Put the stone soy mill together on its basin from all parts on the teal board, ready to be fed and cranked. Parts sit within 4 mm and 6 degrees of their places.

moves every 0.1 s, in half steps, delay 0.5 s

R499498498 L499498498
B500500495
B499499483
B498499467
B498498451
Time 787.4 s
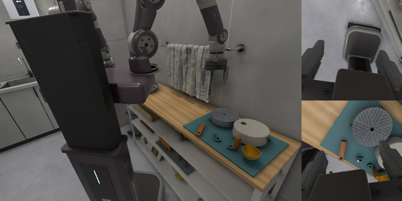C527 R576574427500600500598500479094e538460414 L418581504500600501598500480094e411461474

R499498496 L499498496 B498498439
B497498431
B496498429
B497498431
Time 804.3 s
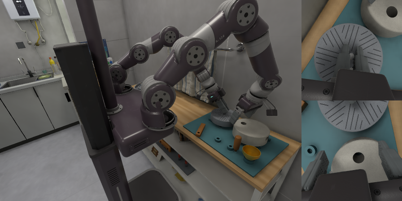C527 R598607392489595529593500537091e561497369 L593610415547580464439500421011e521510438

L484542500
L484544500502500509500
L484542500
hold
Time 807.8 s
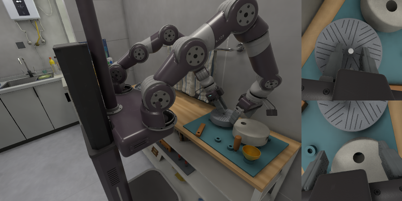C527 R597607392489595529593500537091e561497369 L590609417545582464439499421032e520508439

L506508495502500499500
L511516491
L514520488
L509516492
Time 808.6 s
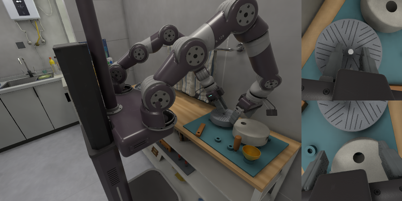C527 R597607392489595529593500537091e562497369 L591610416545582465438500421032e521509438

L498498501500500497468
hold
L497498500500500500500
hold
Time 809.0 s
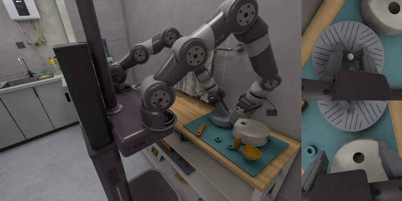C527 R597607392489595529593500537091e562497369 L592612415545582465439500421032e522512437

hold
hold
hold
hold
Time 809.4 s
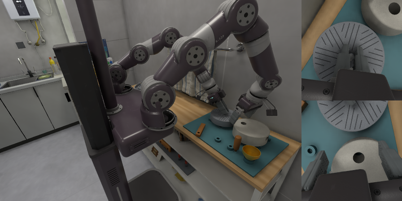C527 R597607392489595529593500537091e562497369 L593612415546582465439500421011e522512437

hold
L496498498
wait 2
L496500498
L494502500
L494506500
L493512498
L492516499498500501500
L492518499
L492520499
hold
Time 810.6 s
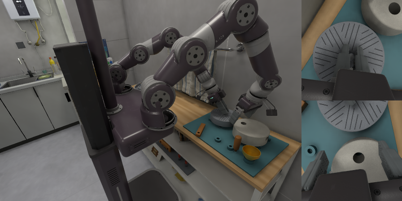C527 R597607392489595529593500537091e562497368 L593612415546582465439500421011e522512437

L492522499
hold
hold
L493514498
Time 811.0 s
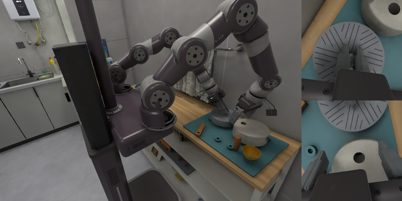C527 R597607392489595529593500537091e562498369 L593612415546581464439500421011e522512437

L493508498
L494500500
L496496498
L496494498
hold
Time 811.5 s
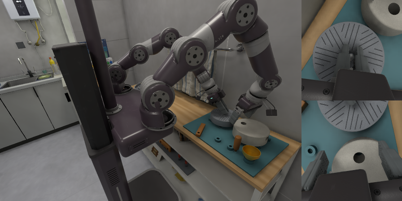C527 R597607392489595529593500537091e562498369 L593612415547581464439500421011e522512438

hold
L497498500500500500500
hold
hold
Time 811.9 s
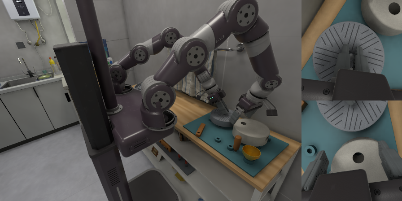C527 R598607392489595529593500537091e561498368 L593612415545582465439500421011e522512437

hold
R498496501 L496498501500500500521
R498492504
R499488511 L496496501
R500488518 L496494501
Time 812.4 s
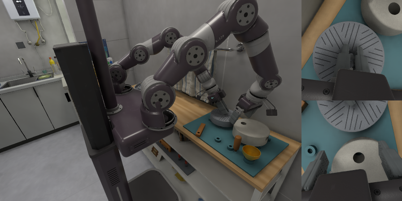C527 R597607392489595529593500537091e561497368 L593612415545582465439500421011e522512437

R502496524 L494492502
R504508526 L490490506
R502520524 L476488515500498500500
R501526520 L464484523500496500540
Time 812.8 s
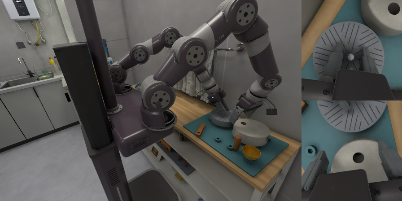C527 R597606393489595529593500537091e561497369 L592612415545582465439500421032e522511437

R499524514 L451486532500494500540
R498518507 L445492537500494500540
R498510504 L446502536500494500525
L454510529500494500500
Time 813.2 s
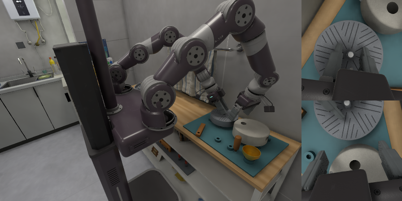C527 R598607397489595529593500537091e561498371 L591610416545582465439500421032e521510438

L469512519500494500500
L481510511
hold
L496502501
